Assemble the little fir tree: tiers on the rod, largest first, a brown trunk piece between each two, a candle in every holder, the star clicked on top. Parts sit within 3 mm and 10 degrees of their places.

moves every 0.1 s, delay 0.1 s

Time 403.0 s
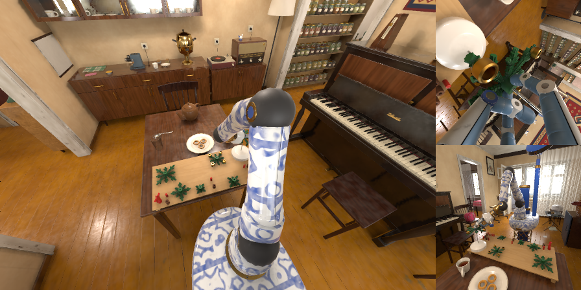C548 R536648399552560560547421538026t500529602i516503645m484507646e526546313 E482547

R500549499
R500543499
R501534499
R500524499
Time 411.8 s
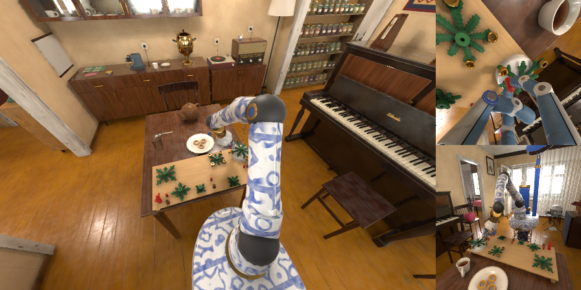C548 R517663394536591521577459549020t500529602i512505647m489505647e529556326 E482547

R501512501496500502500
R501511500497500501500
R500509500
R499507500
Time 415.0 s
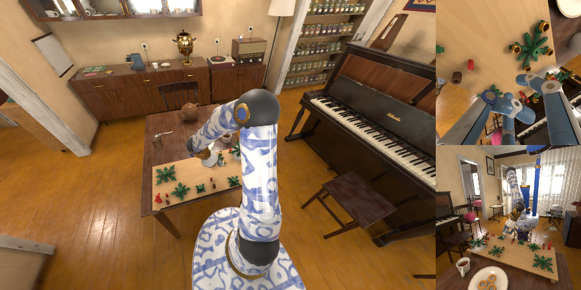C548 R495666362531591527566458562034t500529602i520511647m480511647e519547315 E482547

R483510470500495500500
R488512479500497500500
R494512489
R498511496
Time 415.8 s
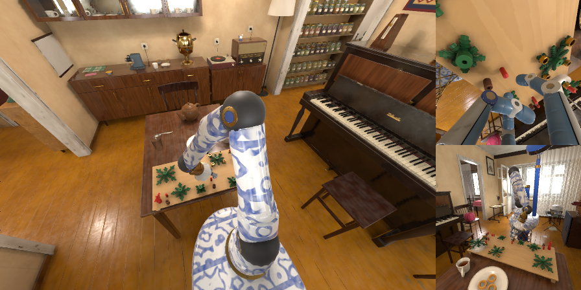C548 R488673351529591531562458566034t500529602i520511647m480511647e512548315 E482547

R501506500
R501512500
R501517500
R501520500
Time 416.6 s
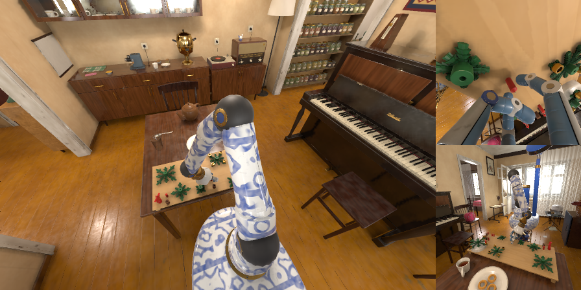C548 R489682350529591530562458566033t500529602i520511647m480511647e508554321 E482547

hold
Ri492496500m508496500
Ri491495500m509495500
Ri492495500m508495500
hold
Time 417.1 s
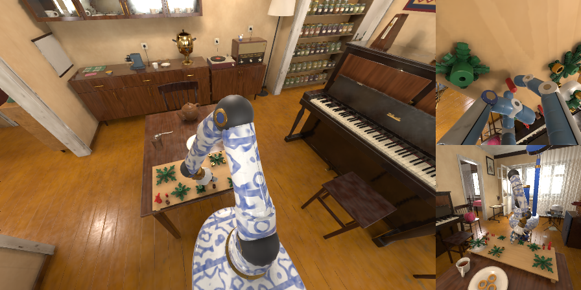C548 R489682351529591530562458566026t500529602i515509647m485509647e508554321 E482547

Ri496498499m504498499
Ri494497498m506497498
Ri491497497m508497498
Ri490497496m510497497
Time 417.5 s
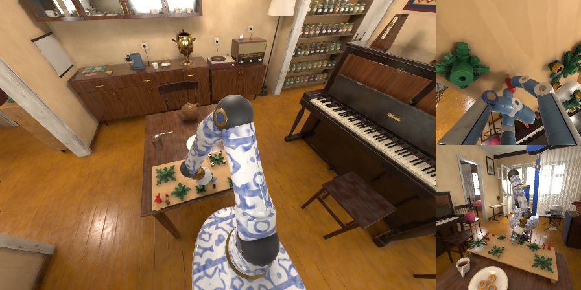C548 R489682351529591531562458566021t500529602i512506647m488506647e508554321 E482547

Ri488497495m511497496
Ri487498494m512498494
R500501500
hold
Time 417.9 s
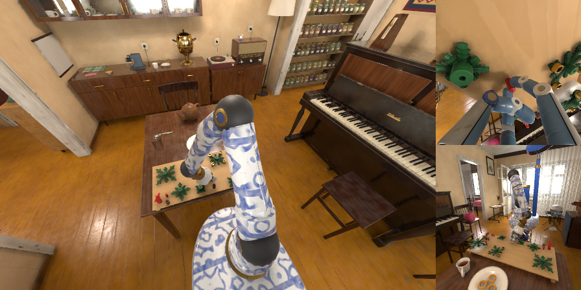C548 R489682351529591531562458566020t500529602i512506647m489505648e508554321 E482547

R500500500
R500495500
R501489500
R502479500500499500500
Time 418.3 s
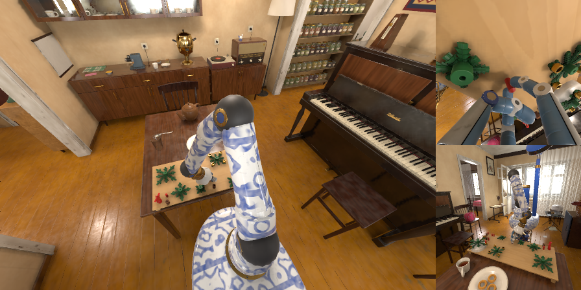C548 R489681350529591531562458566020t500529602i511505647m489505647e508553321 E482547

R504470502500498500500e516481479
R513465509500496500500e523479473
R525466516500494500500e526479469
R535471522500491500500
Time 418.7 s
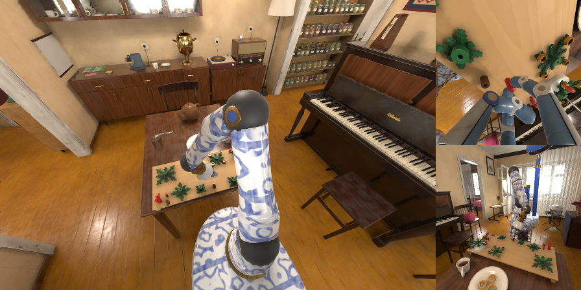C548 R491670352528591532560458568020t500529602i511505647m489505647e515546312 E482547

R540477526500490499500
R543483529500489499500
R545487530500488500500
R546490530500487500500
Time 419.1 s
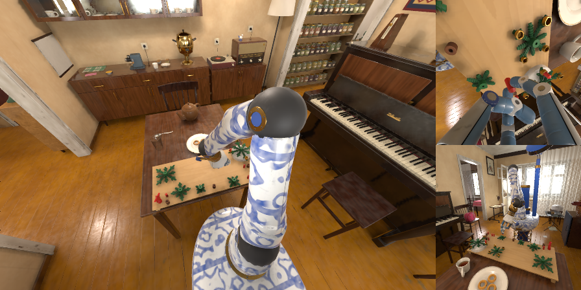C548 R507660363523591535550458576020t500529602i511505647m489505647e525540301 E482547

R546492530500487499500
R546495530500487499500e525503503
R545497531501488500500e530507507
R545501531501488500500e533510511
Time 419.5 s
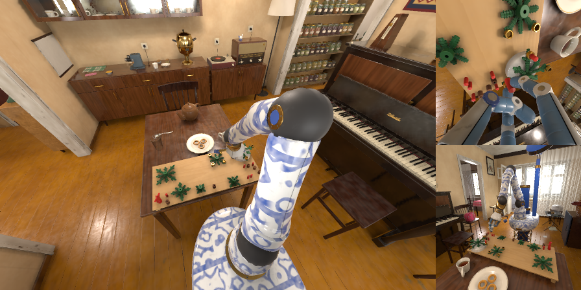C548 R527656375516591538534459584020t500529602i511505647m489505647e534540299 E482547

R545504532501488499500e537514514
R543507534501489499500
R538508535500491500500
R528509534500493500500
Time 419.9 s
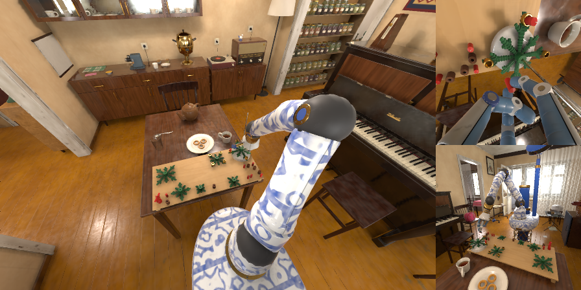C548 R546658389509591541520458589020t500529602i511505647m489505647e550546305 E482547

R518508531501496500500
R508506523501498499500
R503504514
R499502507
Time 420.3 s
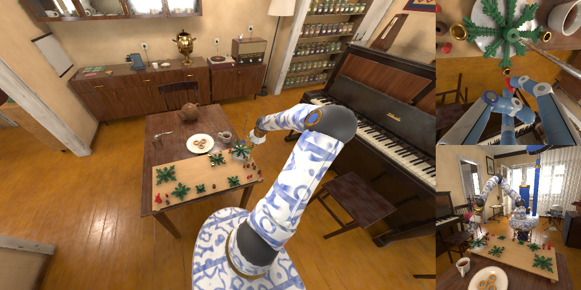C548 R555662402506591541513459590020t500529602i511505647m489505647e561555312 E482547

R499501502
hold
hold
hold
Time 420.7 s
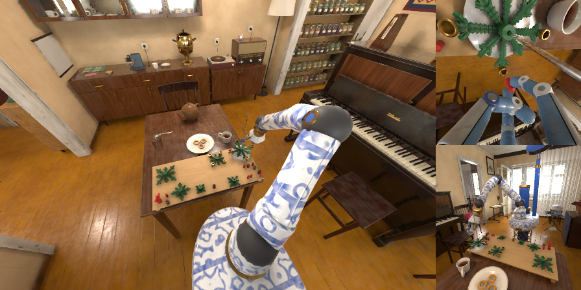C548 R555662404507591541513458590020t500529602i511505647m489505647e561556314 E482547

hold
R500504501
R500508501
R499511501
R499512500
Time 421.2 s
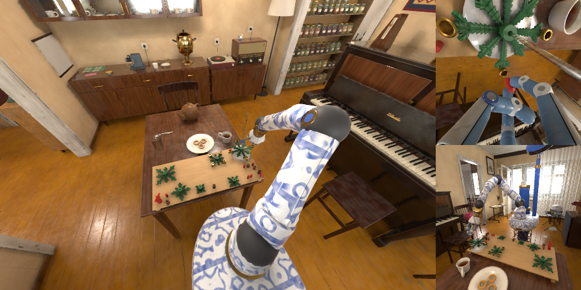C548 R555664404507591541513458590020t500529602i511505647m489505647e561557315 E482547

R500511500
R500508500
R500507500
R500506500
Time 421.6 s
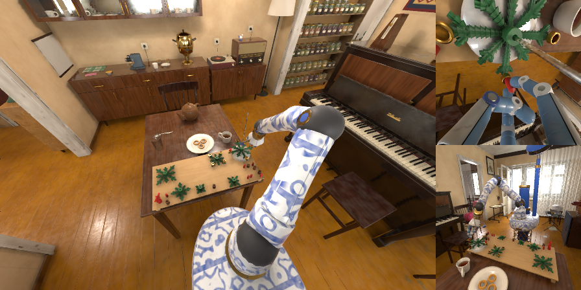C548 R555669404507591541513458590020t500529602i511505647m489505647e560559317 E482547

hold
hold
hold
hold
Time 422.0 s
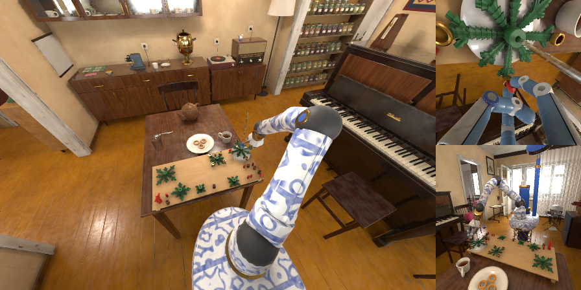C548 R555670404507591541513458590020t500529602i511505647m489505647e560559318 E482547

Ri508505499m492505499
hold
Ri508505499m492505499
Rt500499498i508504500m492504500
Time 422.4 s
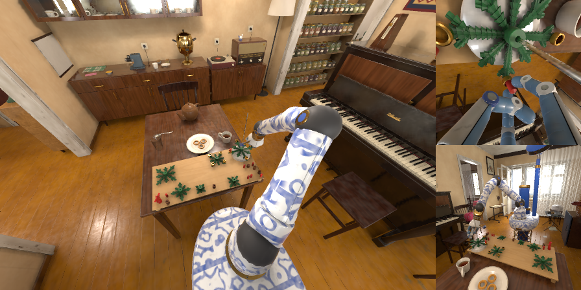C548 R555670404507591541513458590026t500529602i515508646m485508646e560559318 E482547

Ri503502501m497502501
Ri501501501m500501501
Ri499500501
Rt500500501
Ri499500500
Rt500500502
hold
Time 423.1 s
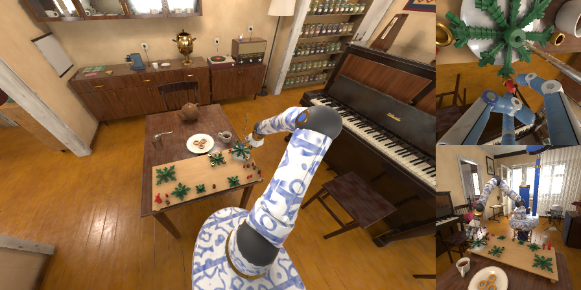C548 R555670404507591541513458590034t500528602i520512647m480512647e560559318 E482547

hold
R499498496
R499496490
R498492482500501500500e498489487
R496490477500503500500
R495490475500509500500
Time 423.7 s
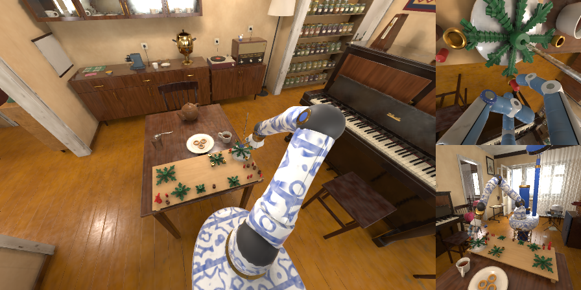C548 R554668400507591541513458590034t500528602i520512647m480512647e559556315 E482547

R492491476500514500500
R491492478499517500500t500501500
R491494480499518501500
R491496482500518501500
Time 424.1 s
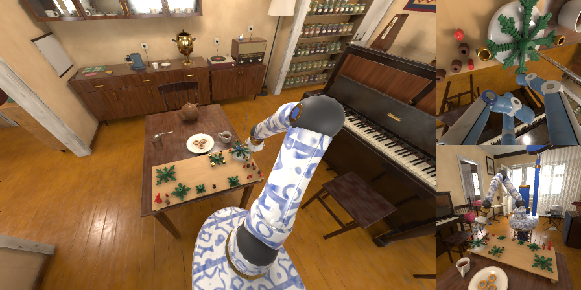C548 R552664390514591540529458586034t500528603i520512647m480512647e548548310 E482547

R490498483500517500500
R488499484499517499500
R487501485499518500500
R486504485500518500500
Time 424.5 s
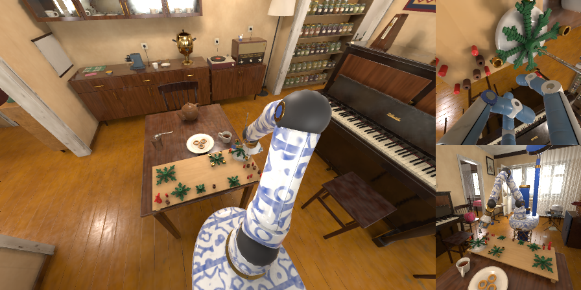C548 R547663382524591535551458575034t500529603i520512647m480512647e538544308 E482547

R485505486500517500500
R484507487500517500500
R485510487499517500500e492505510
R487513489499514500500e494507513
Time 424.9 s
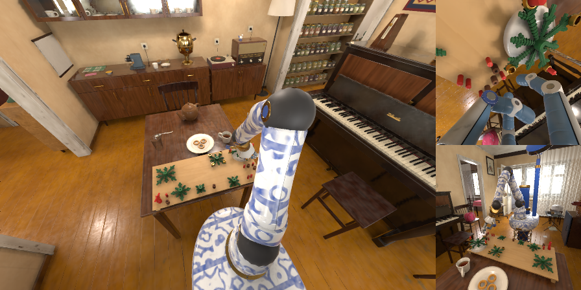C548 R541665376532590528569457559034t500529602i520512647m480512647e532544310 E482547

R490515492500510500500e494508514
R494514496500506500500
R498512499
hold
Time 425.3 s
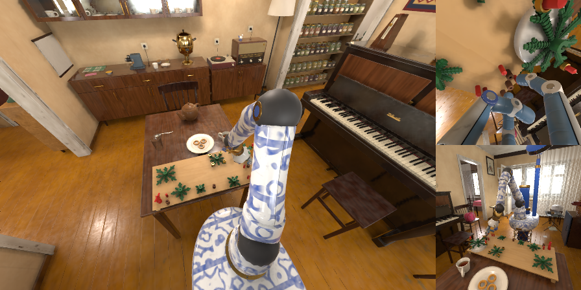C548 R537671372536590522577457547034t500529603i520512647m480512647e530547315 E482547

R500502500
hold
hold
R500505500
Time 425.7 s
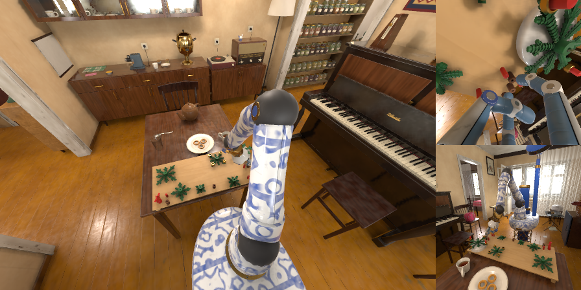C548 R537673372536591522577458547034t500529602i520512647m480512647e529548316 E482547

R501510500
R501516500
R500519500
R499516500
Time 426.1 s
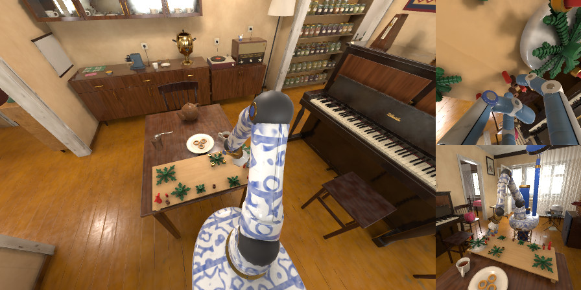C548 R537678372536591522577458547034t500529603i520512647m480512647e529550319 E482547

R500511500
hold
R500501500
hold
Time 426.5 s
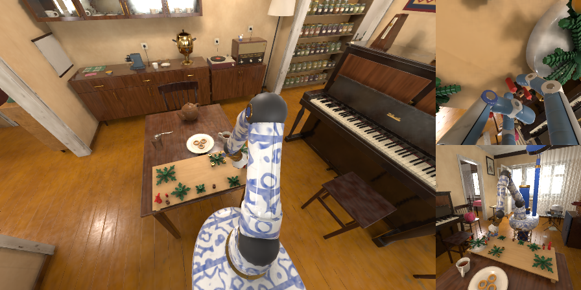C548 R537682372536591522577458547034t500529602i520512647m480512647e528553323 E482547

hold
Ri492495500m508495500
Ri491495500m509495500
Ri491495500m509495500
Ri495497499
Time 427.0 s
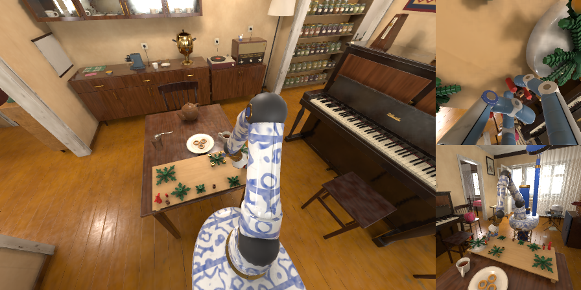C548 R537682372536591522577458547026t500529602i515509647m485509647e528553323 E482547

Ri496498499m504498499
Ri494497497m506497497
Ri491496496m508496496
Ri489496495m509496495
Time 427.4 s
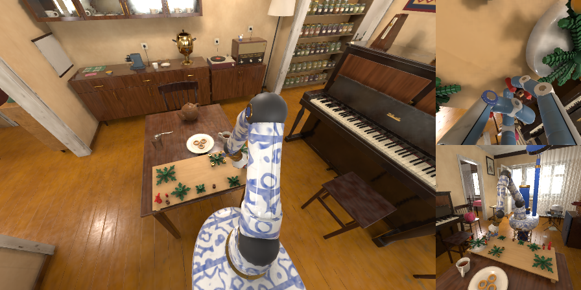C548 R537682372536591522577458547022t500529603i513506648m488506648e528553323 E482547

Ri488497495m510496495
Ri487497495m512497495
hold
hold
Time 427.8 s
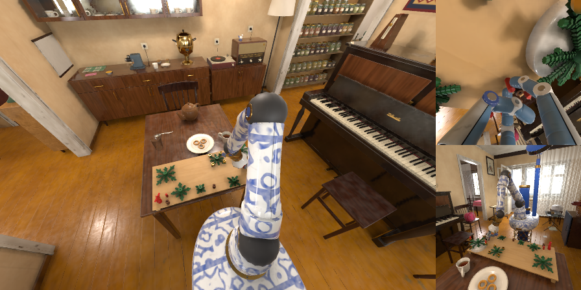C548 R537682372536591522577458547020t500529603i511505647m488505647e528553323 E482547

R500496500
R500490500
R501480501
R501471503
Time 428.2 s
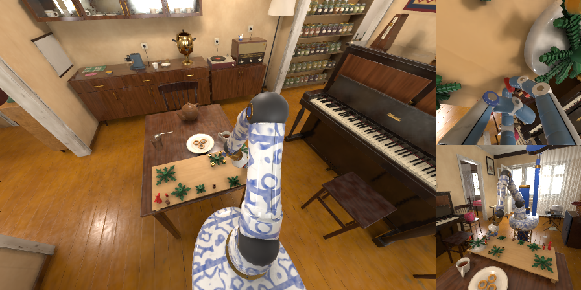C548 R537680372536591522577458547019t500529602i511504647m488504647e528552321 E482547

R504465510
R506464516499500500500
R507471517
R506480515
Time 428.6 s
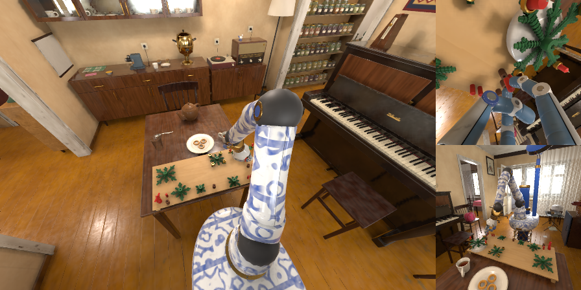C548 R539666376536591522577458548019t500529602i511504647m488504647e530546313 E482547

R504492511
R502500507
R501503503
R501501501
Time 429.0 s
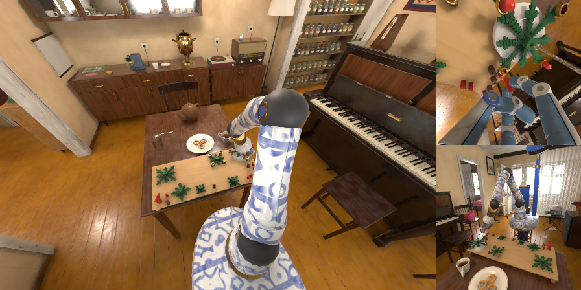C548 R541662381536591521577458548019t500529603i511504647m488504647e532546313 E482547

Re503501500
hold
R500500500
hold
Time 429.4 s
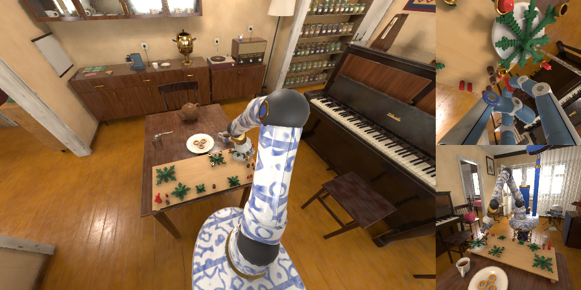C548 R541662381536591521577458548019t500529602i511504647m488504647e533546313 E482547

R500504500
R501509501
R500511501
R500512500
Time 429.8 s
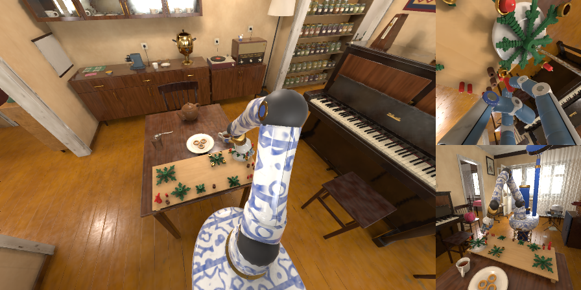C548 R541664382536591521577458548019t500529603i511504647m488504647e533547314 E482547

R500511500
R500508500
R500506500
R500506500
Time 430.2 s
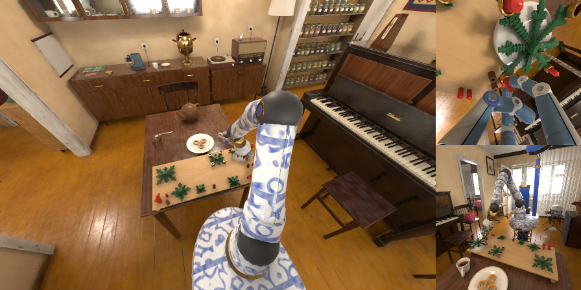C548 R541668382536591521577458548019t500529602i511504647m488504647e532549317 E482547

hold
hold
hold
Ri508505499m492505499
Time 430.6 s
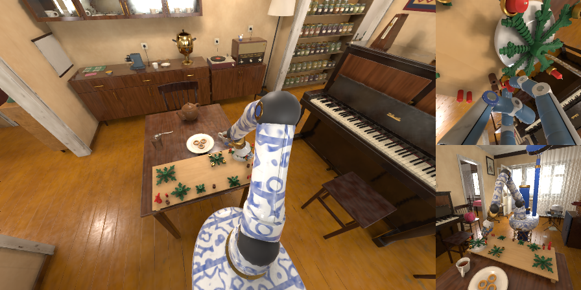C548 R541670382536591521577458548019t500529602i511504647m488504647e532550318 E482547

hold
Rt500499498i508505499m492505499
Ri508505501m492505501
Ri503503501m497503501
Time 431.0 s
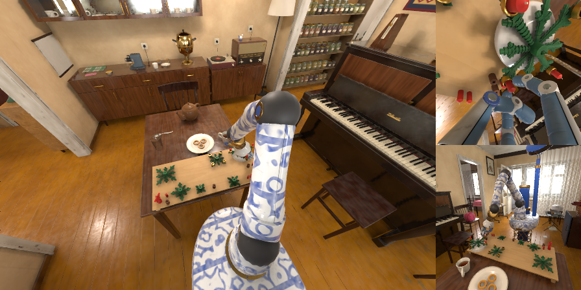C548 R541670382536591521577458548029t500529602i517508646m481509646e532550318 E482547

Rm500501501
Rm502500500
Rt500500501i499500500
hold
Rt500501502
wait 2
R497497498
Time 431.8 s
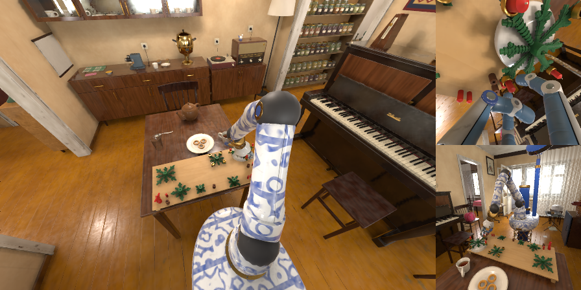C548 R541670382536591521577458548034t500529603i520511647m479511647e532550318 E482547

R494494495
R491490490
R491488483500502500500
R498491474500507500500
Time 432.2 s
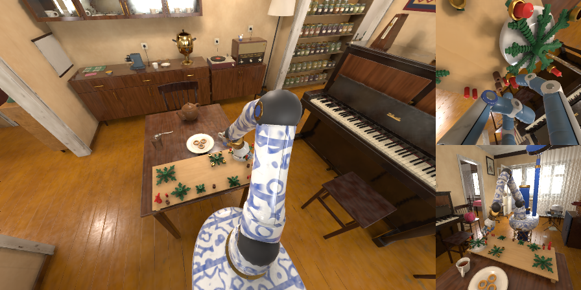C548 R538667379536591522577458547034t500529603i520511647m480511647e531548316 E482547

R506496466500511499500
R514502462500513499500e501492486
R517507462499514500500e503495490
R515513470499512500500
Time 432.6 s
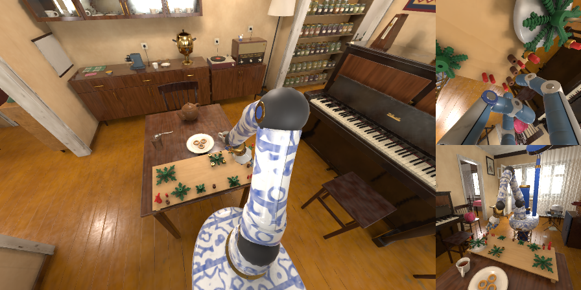C548 R541666364540590516584457534034t500529603i520511647m480511647e529543308 E482547

R510515480500508500500
R505514490
R502512496
hold
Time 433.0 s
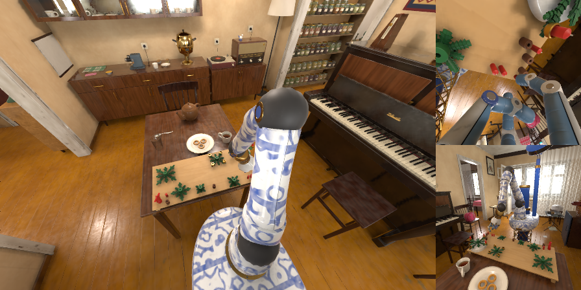C548 R545672356541590512587457526034t500529603i520511647m480511647e529544309 E482547

R500502500
hold
hold
R500505500
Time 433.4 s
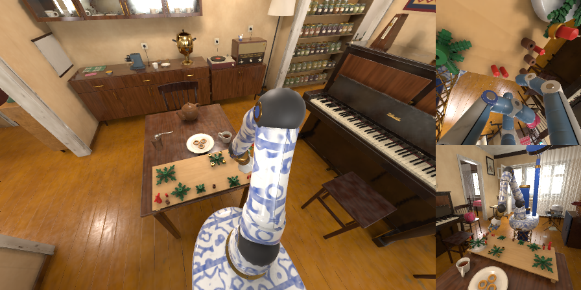C548 R545673356541590512587457526034t500529603i520511647m480511647e529545311 E482547

R500510500499500500500
R499516500
R499519501
R499516500
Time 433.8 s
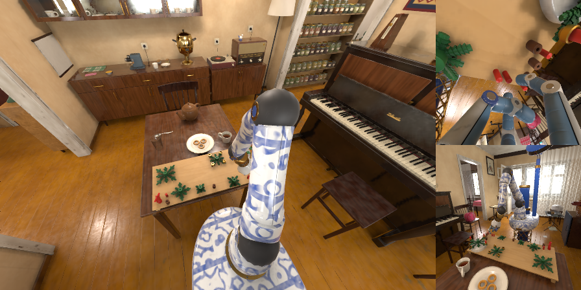C548 R545678356541590511587457526034t500529603i520511647m480511647e529547315 E482547

R500511500
R500505499
R500501500
hold
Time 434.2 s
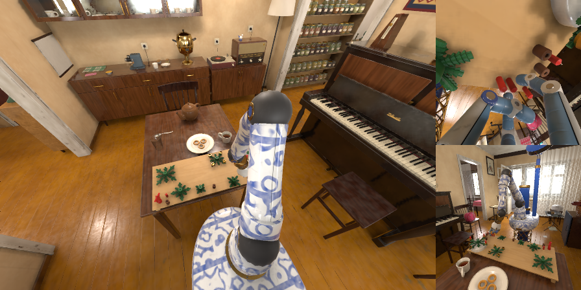C548 R545682356541590511587457526034t500529603i520511647m480511647e528550319 E482547

hold
Ri491495500m509496500
Rm510495500
hold
Ri496498499
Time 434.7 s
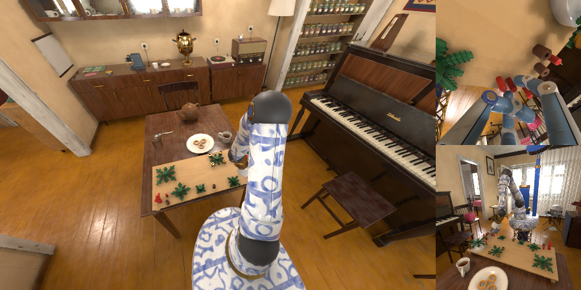C548 R545682356541590511587457526025t500529603i514508647m485508647e528550319 E482547

Ri495498499m505498499
Ri493497498m507497498
Ri491497497m509496497
Ri489497496m510496496
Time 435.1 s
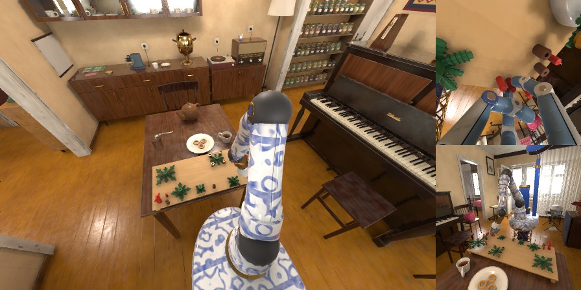C548 R545682356541590511587457526021t500529603i512506648m488506648e528550319 E482547

Ri488497494m511496494
Ri487498493m512497493
hold
hold
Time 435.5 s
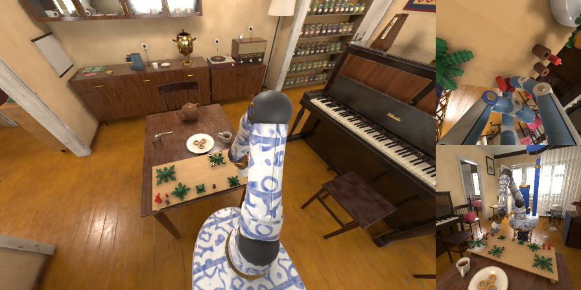C548 R545682356541590511587457526020t500529603i511505647m488504647e528550319 E482547

R500495500
R500489501
R498480504
R494474510500501500500
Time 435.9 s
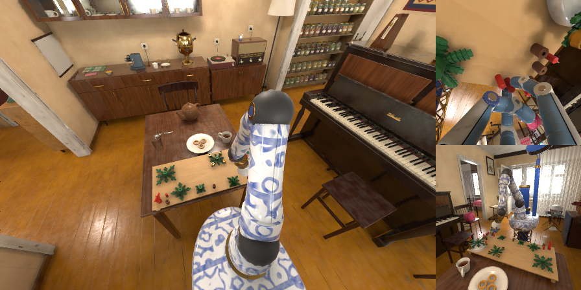C548 R545680356541590512587457526019t500529603i511505647m489504646e528549317 E482547

R487473521500503500500e504494491
R480476533500505500500
R476481541500506500500
R474485545500506500500
